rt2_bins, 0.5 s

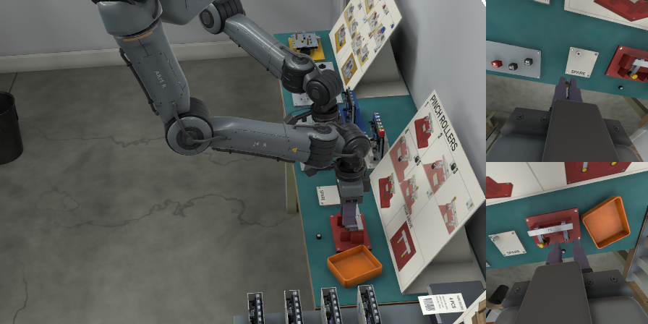R 403 -3 86, 0 0 -100, 49 -87 0, 25. L 277 167 103, 1 0 -100, 48 -87 0, 8. Base. Camera 842 -1290 1271, -39 70 -60, 89 45 -6

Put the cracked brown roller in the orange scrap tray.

0 128 130 122 128 128 128 188 125 132 128 128 128 128 255 128 128 128
